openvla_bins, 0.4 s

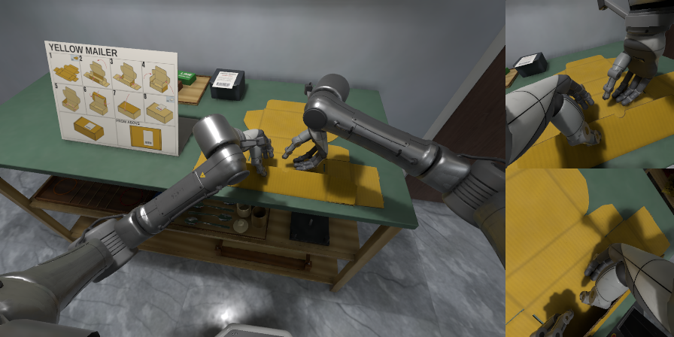R 119 -30 722, -66 51 56, 75 40 52, 32, tips 15 26 134, 25 75 135, 6 74 135, -11 76 131. L 40 -19 691, 41 64 65, -17 75 -64, 53, tips 12 -12 134, 25 -82 135, 6 -82 135, -11 -82 131. Base. Camera 562, 0 -65 -76

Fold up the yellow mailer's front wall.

128 128 128 128 128 128 100 128 128 128 128 128 128 128 129 128 128 128 128 124 139 105 140 132 128 110 128 128 128 128 133 128 128 134 128 128 133 128 128 128 128
